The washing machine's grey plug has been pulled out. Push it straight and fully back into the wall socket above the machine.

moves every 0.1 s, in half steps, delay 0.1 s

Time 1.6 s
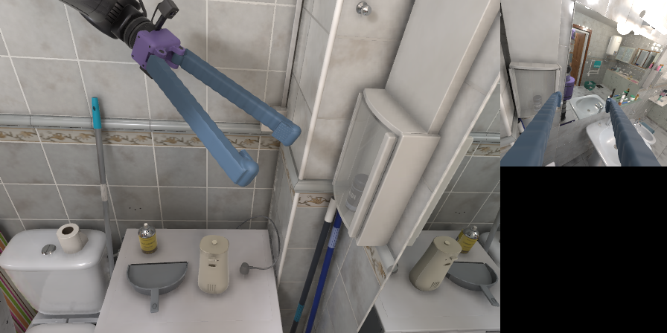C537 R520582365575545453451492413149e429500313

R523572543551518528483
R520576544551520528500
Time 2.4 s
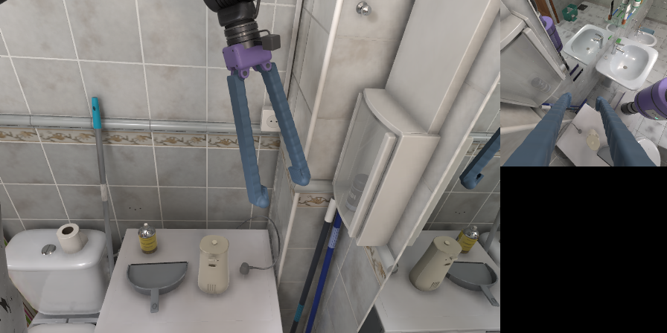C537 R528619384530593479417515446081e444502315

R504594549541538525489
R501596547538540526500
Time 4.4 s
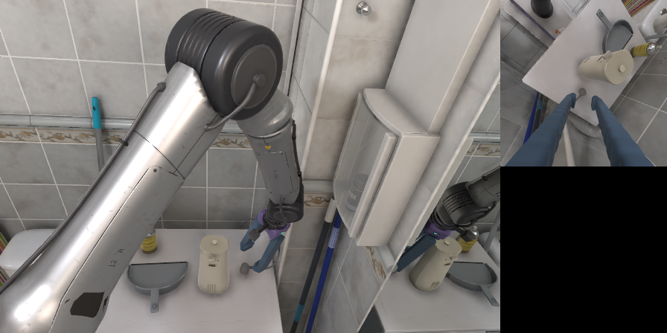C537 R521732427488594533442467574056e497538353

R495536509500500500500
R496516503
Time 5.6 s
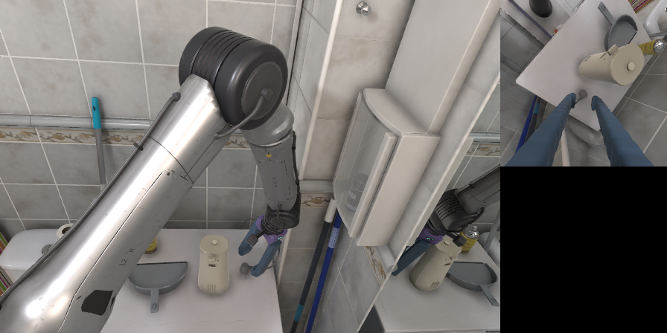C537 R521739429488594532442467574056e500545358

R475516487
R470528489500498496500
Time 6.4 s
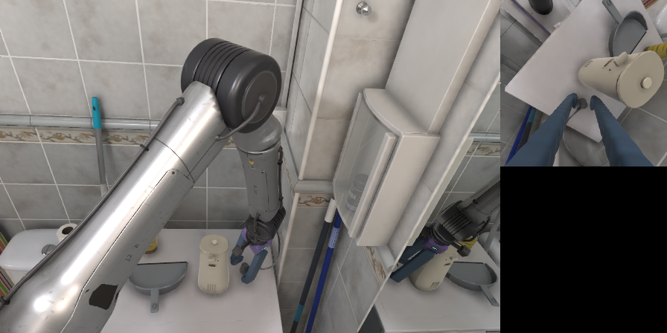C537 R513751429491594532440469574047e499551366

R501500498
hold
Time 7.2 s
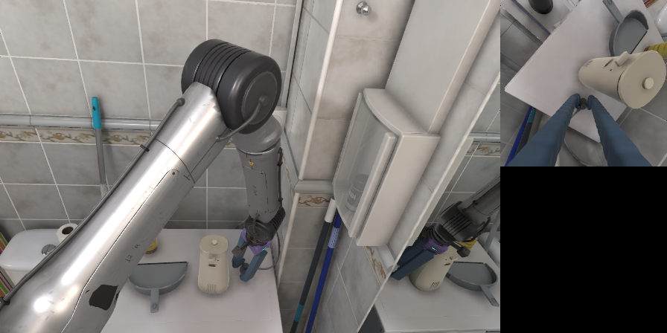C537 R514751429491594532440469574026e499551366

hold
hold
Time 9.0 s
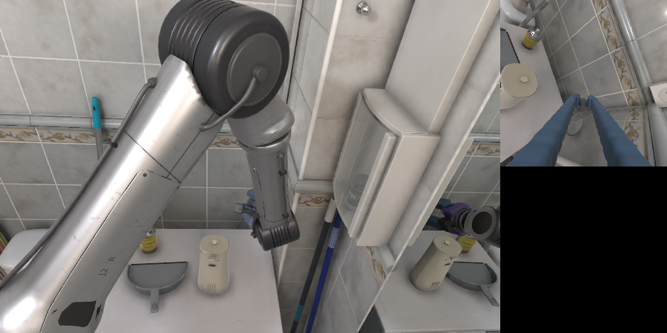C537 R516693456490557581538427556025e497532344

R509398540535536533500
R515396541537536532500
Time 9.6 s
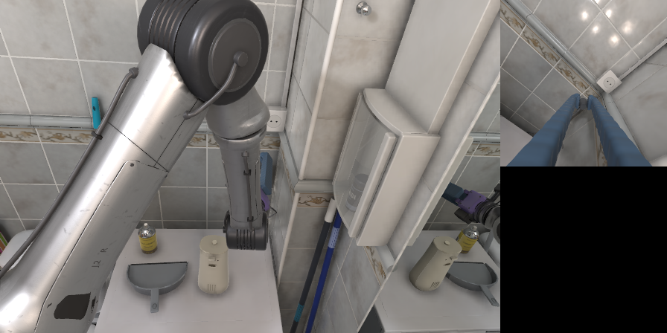C537 R521657471510522597578438506025e491530346

R526410538525510499500
R523428530518504496500
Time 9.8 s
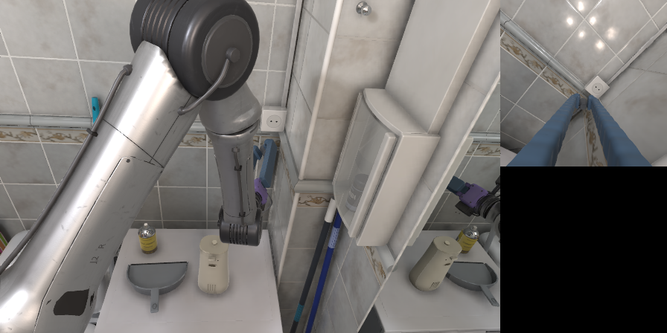C537 R523648474515514598580440497025e488530349

R517448520512502495500
R512466513506502496500
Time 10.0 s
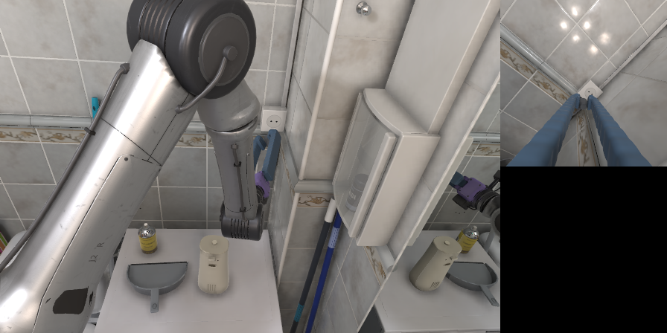C537 R526639478516507598579439491025e487530349

R504482506504502497500
hold
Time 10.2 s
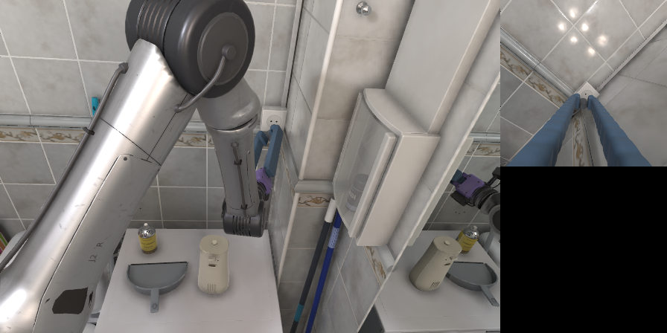C537 R527637480517505598578438490025e487530349

hold
hold
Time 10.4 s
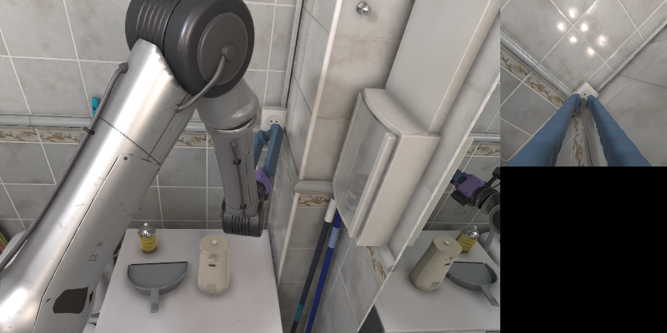C537 R527636480517505598578438489025e486530350

hold
hold
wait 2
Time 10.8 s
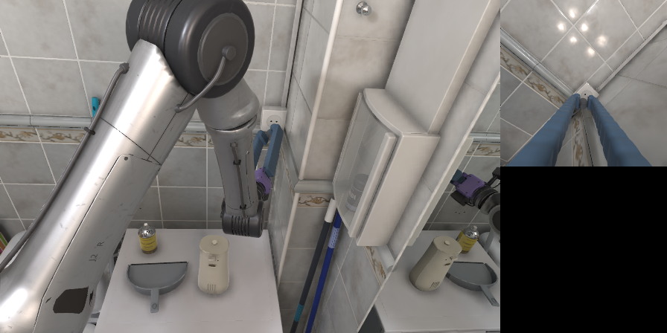C537 R527637480517505598578438489025e487530350

hold
hold
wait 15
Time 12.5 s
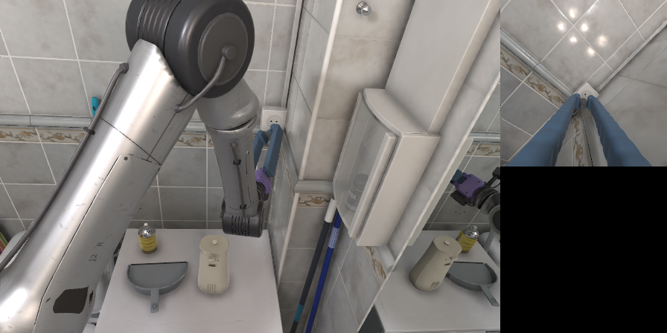C537 R527637480517505598578438489025e487530350

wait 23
R501494498
R503490499
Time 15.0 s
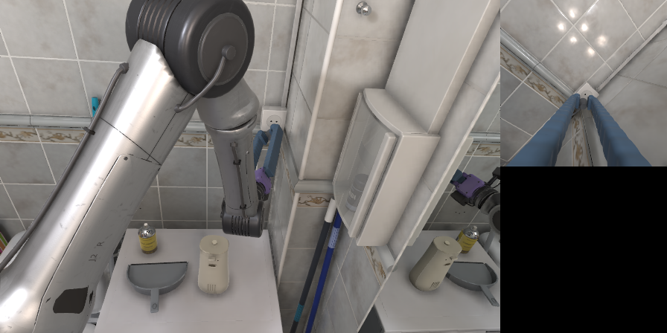C537 R527637480517505598578438489025e487530350

R504488502
R504488502
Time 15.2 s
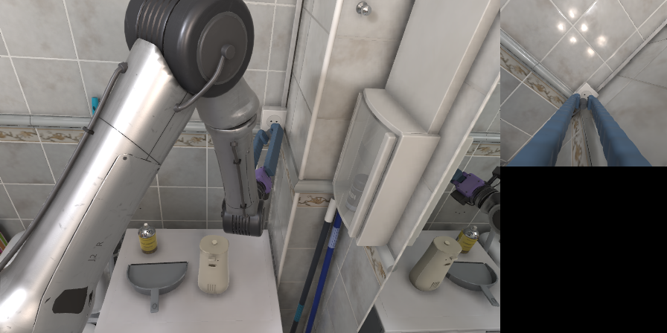C537 R527636480517505598578438489025e486530349

R503488504
R503488504498498499500
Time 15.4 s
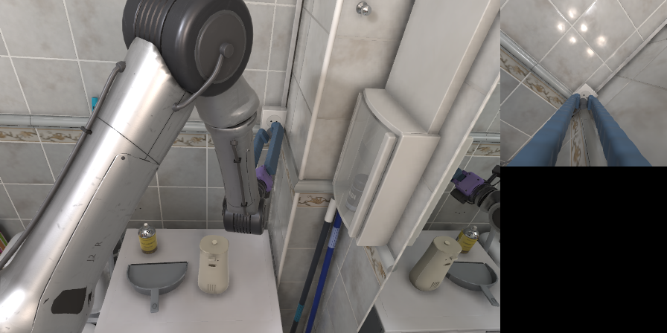C537 R527635480517505598578438489025e486529349

R504488502
R504486500
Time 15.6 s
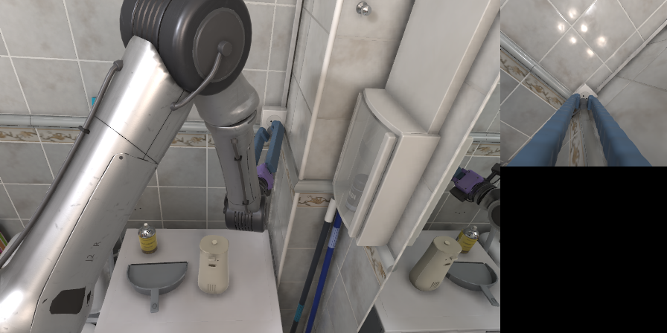C537 R528634481516505599578438490025e486528348

R504486502
R503488504498500499500
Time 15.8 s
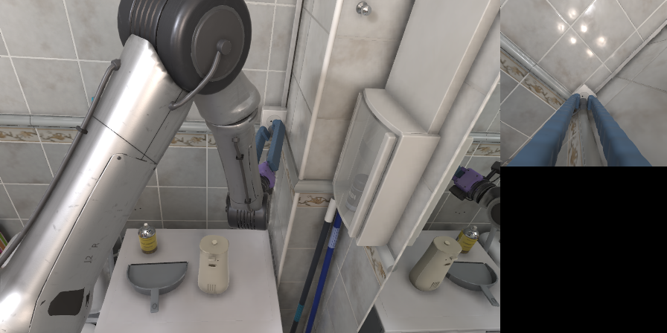C537 R528633481516506599578438491025e485528347

R503488504
R501488503497498501500
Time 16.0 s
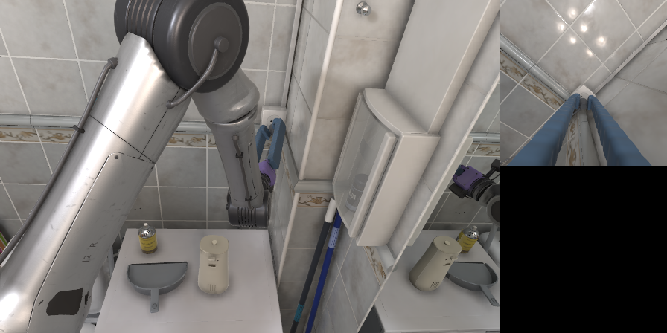C537 R529632482516506599578438491025e485527347

R503488504496498500500
R504490505
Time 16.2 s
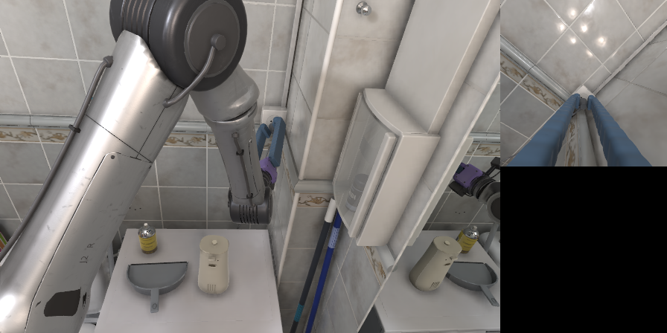C537 R529631483515507599578438493025e484526346

R501490507498498499500
R498494508
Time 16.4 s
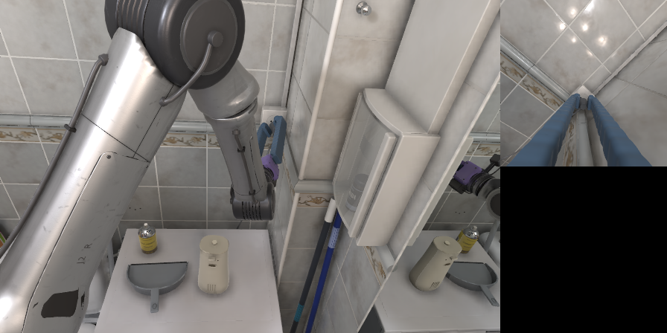C537 R529631483515509599578438494025e483525344

R500496509
R500494509
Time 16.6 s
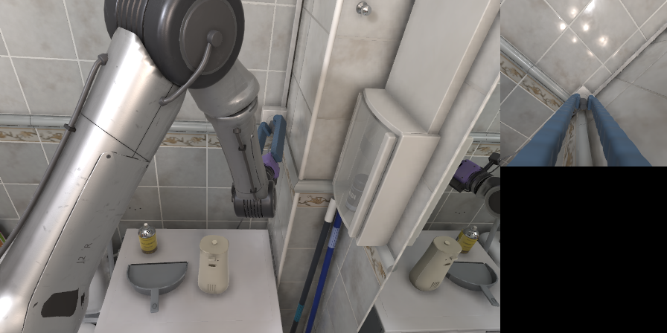C537 R529631484514509599578438495025e483525344

R499494511
R497496510
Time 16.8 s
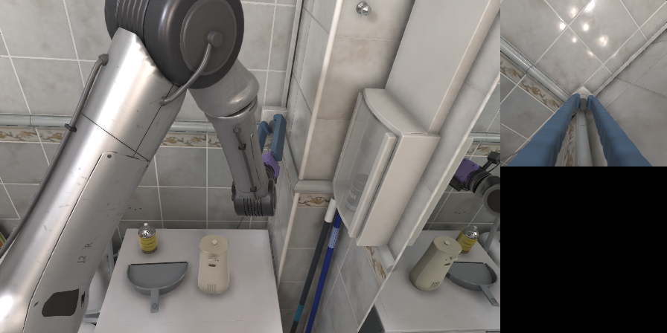C537 R529631485514509599578437495025e483525345

R497496510
R497496510
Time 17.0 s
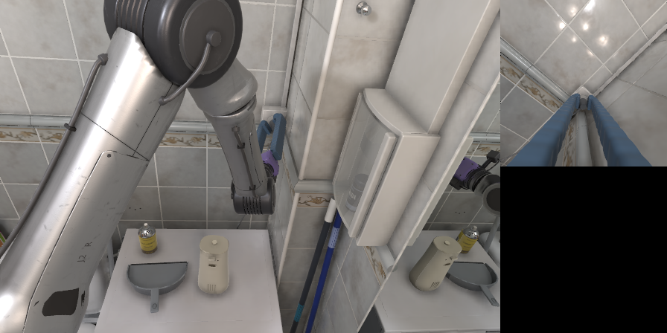C537 R529630487515509599578438494025e483525346

R497496514
R497496514
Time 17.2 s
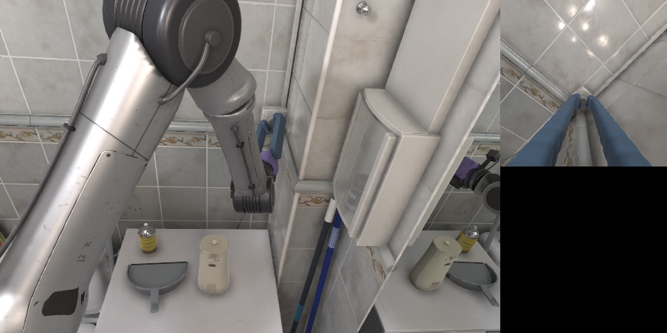C537 R529630487514509599578438494025e482525346

R498496517
R497498519
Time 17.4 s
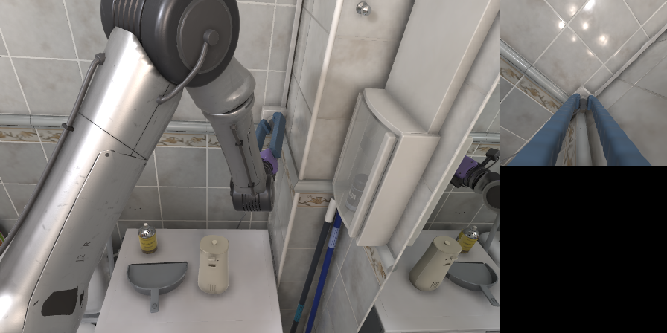C537 R528630488515509598578438494025e482525346

R498498521
R496498525
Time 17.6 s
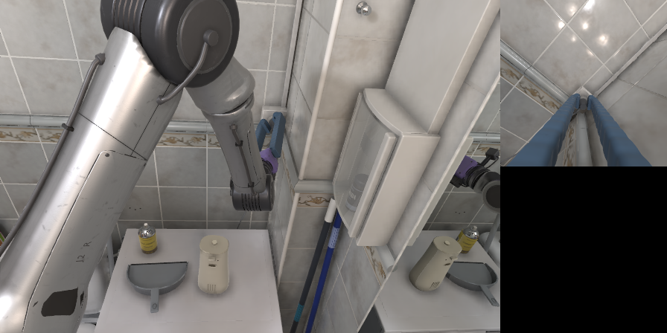C537 R529630488515509598578438494025e482525347

R497496528
R495496527
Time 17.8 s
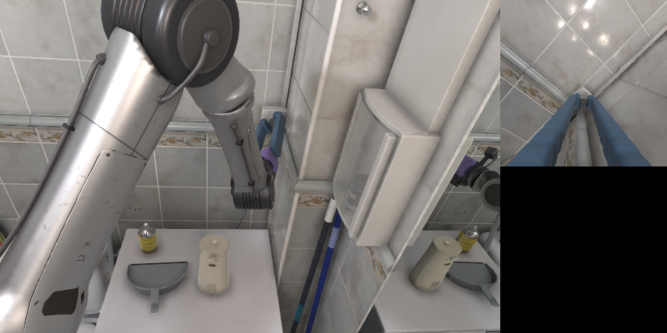C537 R529630489515510598578438494025e482526347

R495496531
R494496538
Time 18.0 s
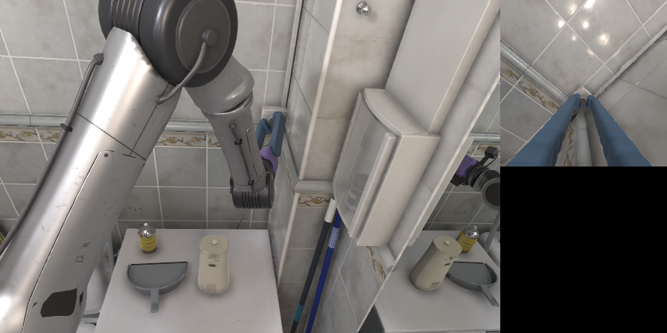C537 R529630489515510598578438495025e481525347

R493496541
R494496542
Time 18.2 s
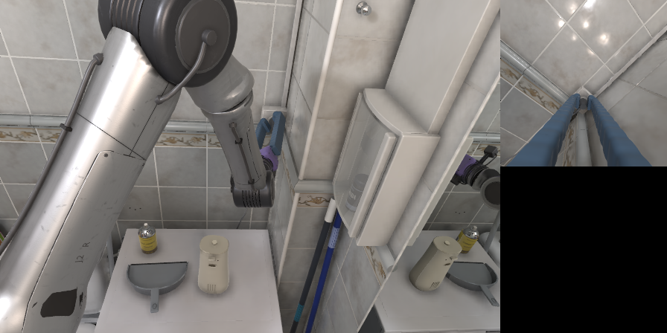C537 R529630491515511598578438495025e481525347

R497500505501500498500
R497498505503500499500
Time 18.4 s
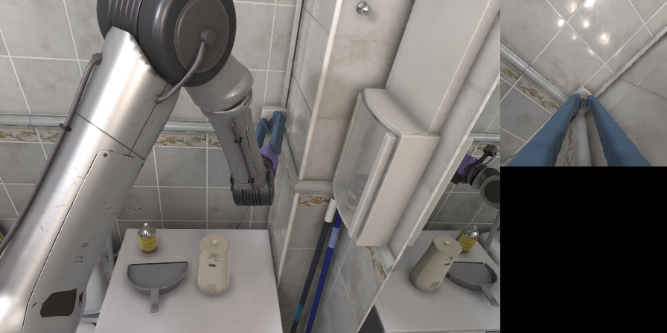C537 R529630491515511598578438495025e481525347

hold
hold
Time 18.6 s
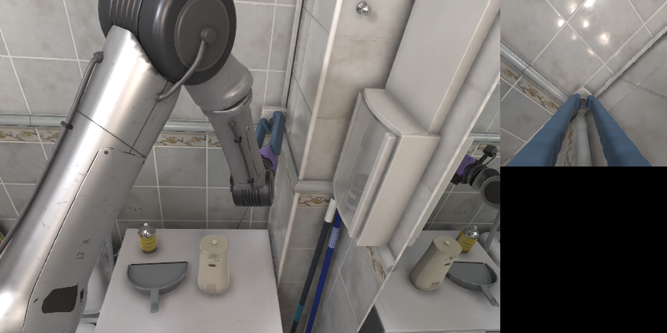C537 R529630491515511598578438495025e481525347

hold
hold
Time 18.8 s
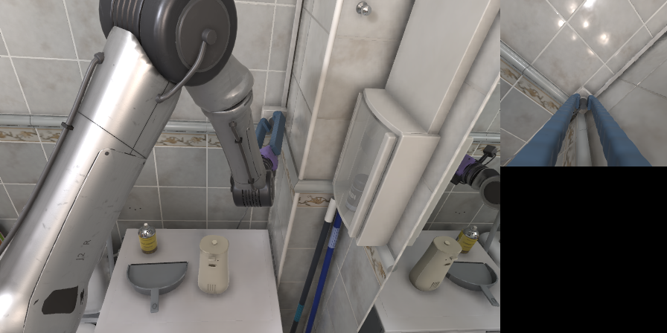C537 R529630491515510598578438495025e481525347

R496496498504498497500
R496494494
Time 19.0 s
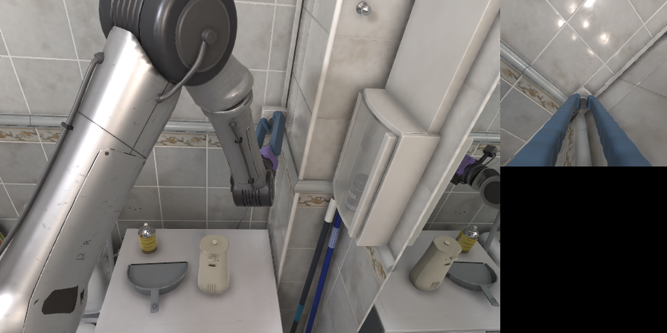C537 R529630491515510598578438495025e481525347

hold
hold
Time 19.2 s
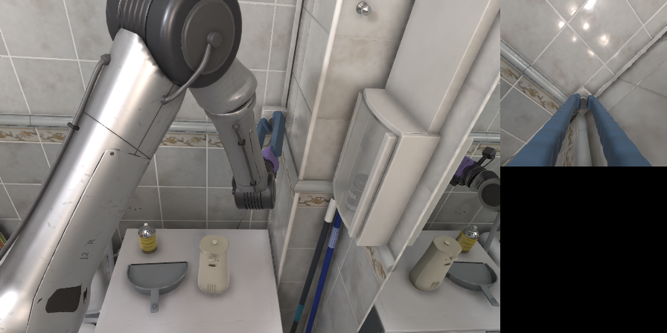C537 R529630491514509599578438495025e482526347

hold
R499494497
hold
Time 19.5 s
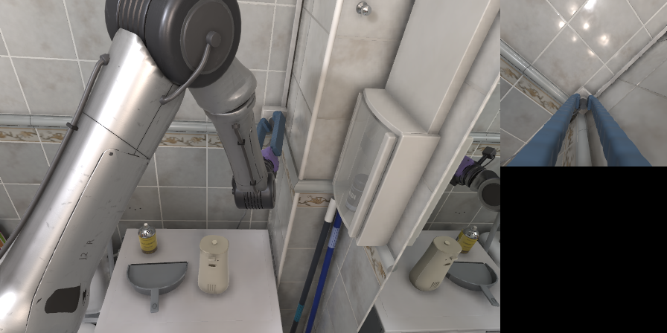C537 R529630491514509599578438495025e482526347

hold
hold
R499496497
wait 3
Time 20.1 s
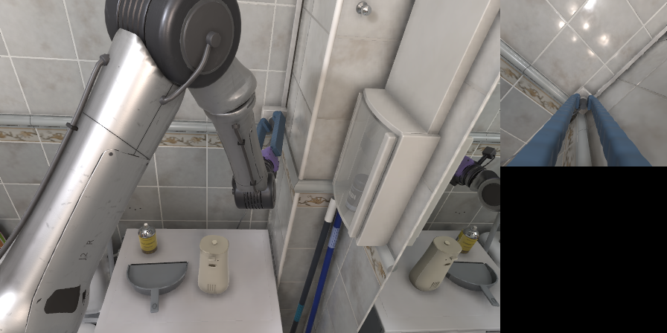C537 R529630491514509599578438495025e482526347

R499496497500500500510
R499496497500500500509
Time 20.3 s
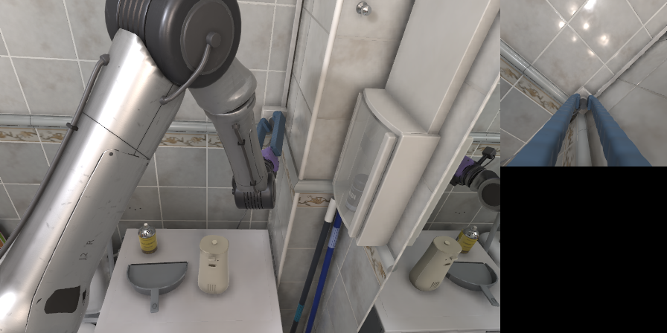C537 R529630491514509599578438495025e482526347

hold
hold
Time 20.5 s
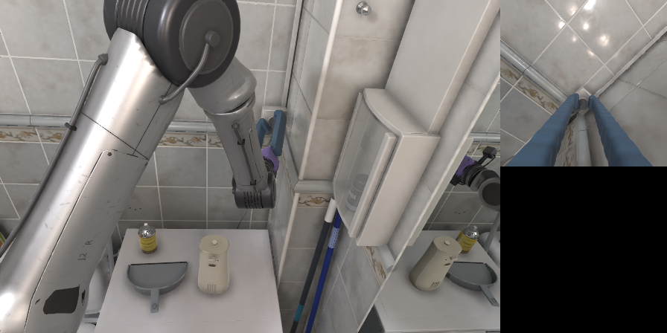C537 R528630490514509599578438495034e482526347

R500498496
R497496485
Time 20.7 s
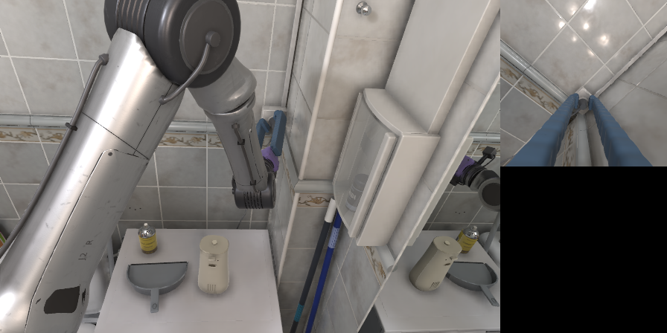C537 R528630490514509599578438495034e482526347

R493494470
R490492454
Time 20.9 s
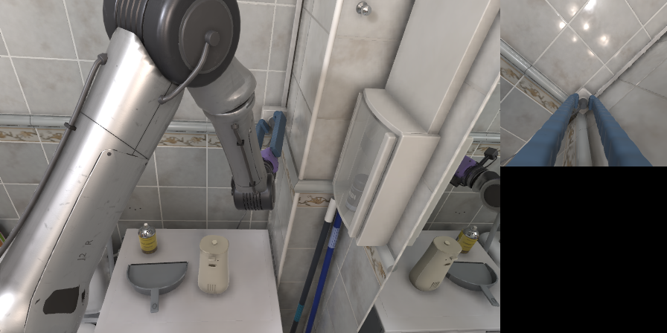C537 R528630489514509599578438495034e482526347

R484488443503500499503
R475486434503500499503
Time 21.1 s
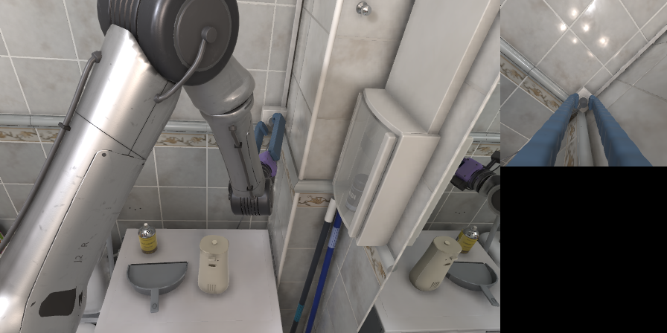C537 R527630483514509599578438494035e482524344

R467484427500500500528
R459480425
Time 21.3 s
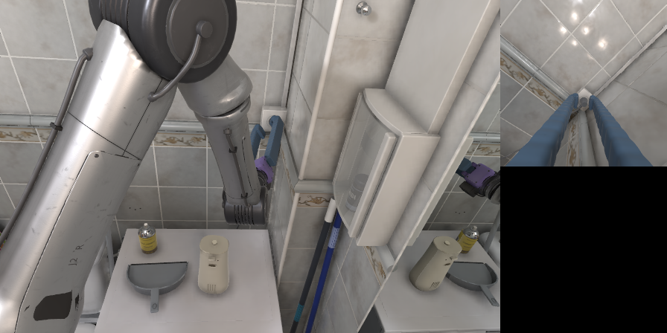C537 R524629476515508599578437494042e481522341

R455482430500498500534
R455484439
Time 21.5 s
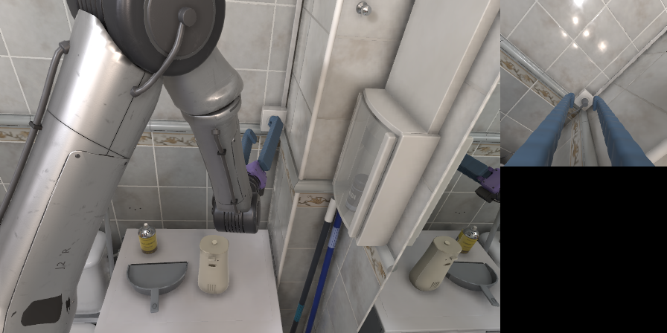C537 R519627467515509598578437494070e478518336

R458484450500498500509
R464486461
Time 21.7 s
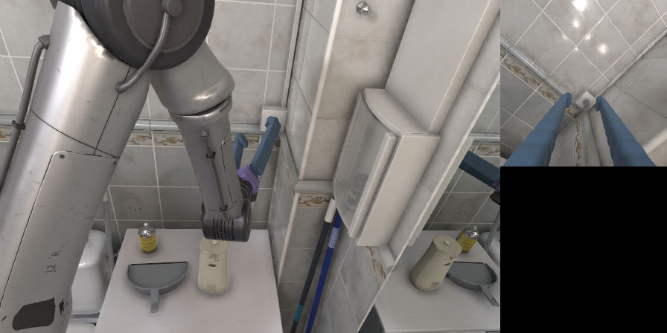C537 R516626463515509599578437494087e475516332

R475488474
R488494487
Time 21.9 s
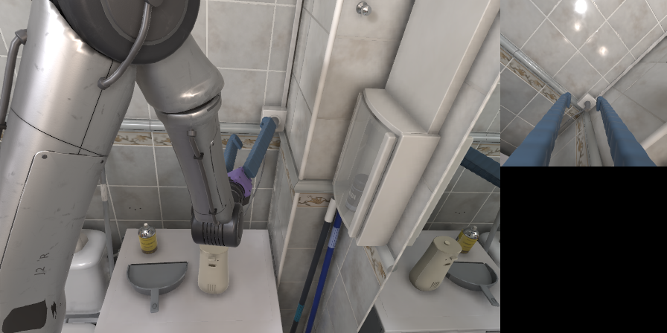C537 R511624457515509598578437494090e473513329

hold
hold
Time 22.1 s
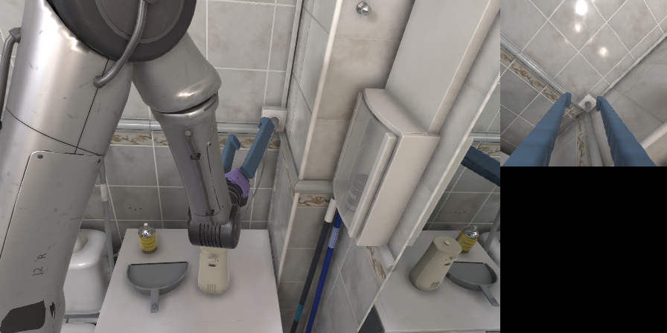C537 R510624457515509599578437494090e472513328

hold
hold
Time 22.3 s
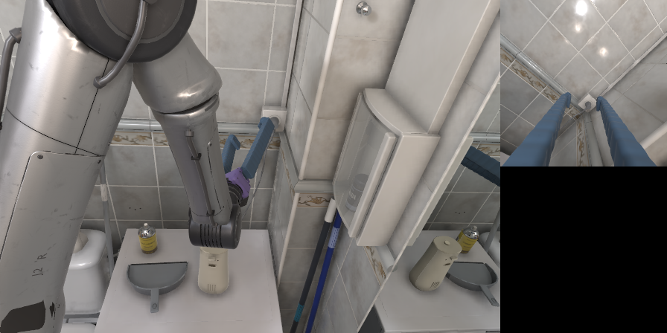C537 R510624457514509599578437494090e472513328

hold
hold
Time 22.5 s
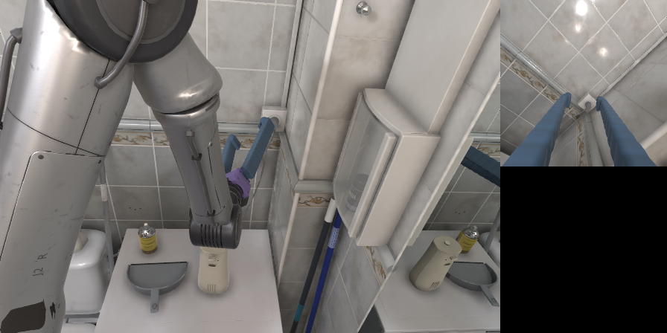C537 R510624457514509599578437494090e472513328

hold
hold
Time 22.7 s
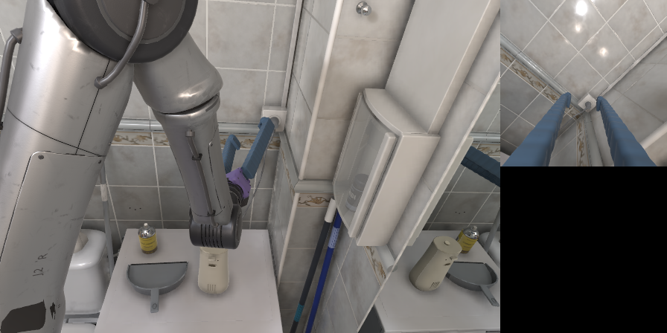C537 R510624457514509599578437494090e472513328

hold
hold
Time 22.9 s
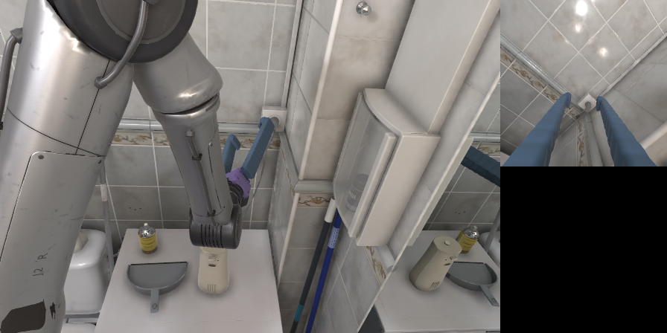C537 R510624457514509599578437494090e472513328

hold
hold
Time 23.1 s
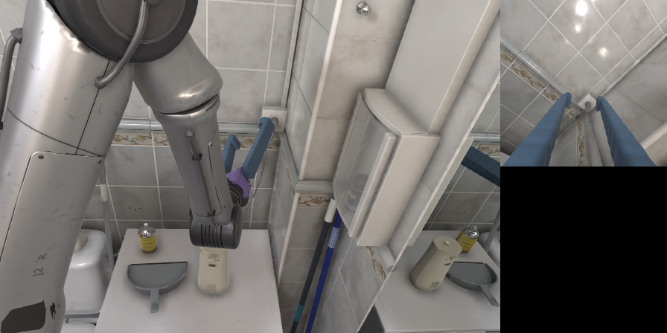C537 R510624457514509599578437494090e472513328

done
